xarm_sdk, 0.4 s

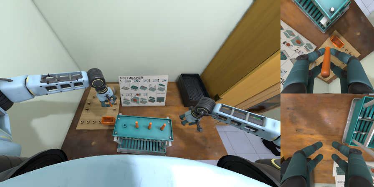R 334 -299 209, 0 0 -100, -9 100 0, 22, tips 19 -19 131, 19 19 131, -19 19 131, -19 -19 131. L 412 208 303, 0 0 -100, -68 73 0, 7, tips 19 12 129, 19 -11 130, -19 -5 130, -19 4 130. Base. Camera 125 2 829, 57 2 -82, 3 -100 0
right.set_servo_cartesian([334.0, -299.2, 208.8, -179.9, 0.1, -175.0])
right.set_gripper_position(166)
right.move_thumb(18.6, -19.0, 131.1)
right.move_index(18.6, 18.9, 130.9)
right.move_middle(-18.6, 19.2, 130.9)
right.move_ring(-18.6, -18.9, 130.8)
left.set_servo_cartesian([411.7, 208.5, 303.1, 179.8, 0.2, -137.0])
left.set_gripper_position(52)
left.move_thumb(18.9, 12.4, 128.8)
left.move_index(18.6, -10.7, 130.3)
left.move_middle(-18.6, -4.9, 130.4)
left.move_ring(-18.6, 4.0, 130.1)
base.move(0.0, 0.0, 0.0)

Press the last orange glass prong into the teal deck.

right.set_servo_cartesian([333.8, -299.7, 208.6, -180.0, 0.1, -175.0])
right.set_gripper_position(167)
right.move_thumb(18.6, -19.0, 130.3)
right.move_index(18.6, 19.6, 130.9)
right.move_middle(-18.6, 19.4, 130.9)
right.move_ring(-18.6, -19.7, 130.8)
left.set_servo_cartesian([362.0, 131.1, 351.9, 179.9, -0.1, -156.9])
left.set_gripper_position(0)
left.move_thumb(18.7, -17.4, 110.0)
left.move_index(18.6, 33.3, 90.3)
left.move_middle(-18.6, 38.6, 87.6)
left.move_ring(-18.6, -38.8, 87.4)
base.move(-0.1, 0.1, 0.0)
